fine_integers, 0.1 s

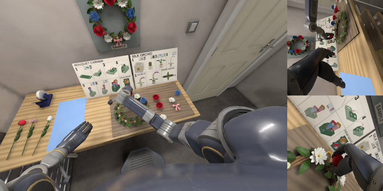R 564 -20 70, 14 -29 -95, 99 9 11, 25, tips 15 24 124, 24 65 126, 6 65 125, -10 41 64, -21 40 58. L 324 291 135, 64 24 -73, -44 89 -9, 96, tips 15 12 123, 21 -106 124, 4 -106 125, -13 -107 122, -28 -104 102. Base. Head -15 55. Camera 102 -18 709, 55 -15 -82, -26 -97 0
56403,-2049,7032,19299,20731,-1777,2538,1520,2436,12442,2389,6467,12567,645,6482,12536,-1006,4091,6398,-2096,3966,5816,32403,29097,13461,-5855,23141,1037,9600,1508,1199,12309,2107,-10566,12423,401,-10620,12530,-1251,-10690,12154,-2812,-10438,10221,0,0,0,-2628,9598

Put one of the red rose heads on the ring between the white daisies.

56540,-1848,7063,19330,20606,-1151,2414,1510,2539,12434,2383,6407,12558,645,6483,12521,-1011,4088,6390,-2088,3973,5786,32417,29093,13456,-5850,23140,1050,9600,1508,1199,12309,2107,-10565,12424,401,-10619,12530,-1251,-10691,12154,-2812,-10437,10222,12,13,2,-2627,9594
